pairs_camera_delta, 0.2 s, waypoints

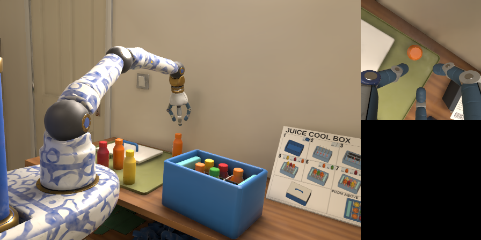R -2 -1 1356, 6 89 46, 87 18 -46, 47, tips 0 -32 147, 27 16 146, -27 16 147. Base. Camera 493, 6 -98 -20

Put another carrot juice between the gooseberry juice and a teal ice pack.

position x=-4 y=-9 z=+32 rotation rx=+1.3 ry=-2.5 rz=-2.2 grip=-1 thumb thumb_x=+0 thumb_y=+0 thumb_z=+0 index index_x=+0 index_y=+0 index_z=+0 middle middle_x=+0 middle_y=+0 middle_z=+0 | base forward=+0 left=+0 turn_left=+0.0
